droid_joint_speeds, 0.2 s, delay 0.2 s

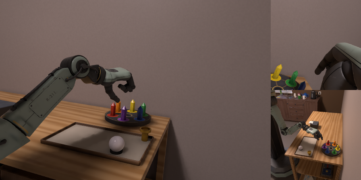R joints -2 13 116 -14 -56 24, 737 4 949, 62 3 -79, 76 -31 58, 32, tips 19 21 148, 19 92 150, 8 52 89, -13 48 79. Torso joints 547. Base. Camera 104 -469 1098, 82 54 -16, 56 -83 7

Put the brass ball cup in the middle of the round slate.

[0.15, 0.05, 0.09, 0.27, -0.26, -0.89, 0.72, 0.000, 0.000, 0.000, 0.000, 0.000, 0.000, 0.000, 0.000, 0.000, 0.000, 0.000, 0.000, 0.000, 0.000, 0.000, 0.00]
